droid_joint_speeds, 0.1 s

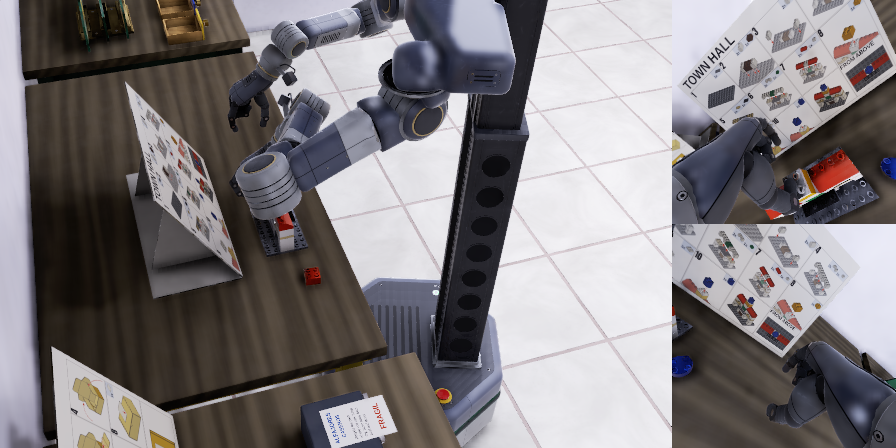R joints 68 52 -98 115 35 -66 29, 443 -161 102, 0 0 -100, 94 34 0, 35, tips 15 12 125, 15 81 125, 6 44 74, -9 40 65, -21 39 59. L joints 31 77 -111 122 36 -96 117, 383 108 117, -2 -1 -100, -94 -34 3, 34, tips 15 -13 110, 15 -81 111, 6 -43 74, -10 -40 66, -21 -39 60. Torso joints 572. Base. Camera 178 1380 1243, 2 -72 -69, -100 -4 1

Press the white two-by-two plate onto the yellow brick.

[0.01, 0.00, 0.00, 0.01, -0.01, 0.00, 0.00, 0.64, 0.000, 0.000, 0.000, 0.000, 0.000, 0.000, 0.000, 0.000, 0.000, 0.000, 0.000, 0.000, 0.000, 0.000, 0.000, -0.02, 0.08, 0.03, 0.03, 0.09, 0.00, 0.04, 0.62, 0.000, 0.000, 0.000, 0.000, 0.000, 0.000, 0.000, 0.000, 0.000, 0.000, 0.000, 0.000, 0.000, 0.000, 0.000, 0.000, 0.000, 0.000, 0.00]
